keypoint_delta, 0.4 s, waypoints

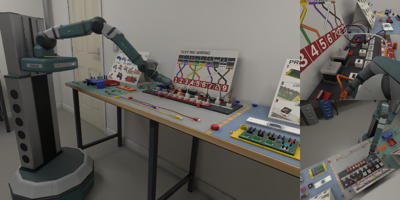R 148 256 1193, 48 71 52, 69 6 -72, 2, tips 15 36 124, 15 61 126, 7 44 69. Base. Camera 297, 1 27 96, 100 -3 0

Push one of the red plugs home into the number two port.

R489476489494500505506502493t500494500i500503500m500500505 B500500500
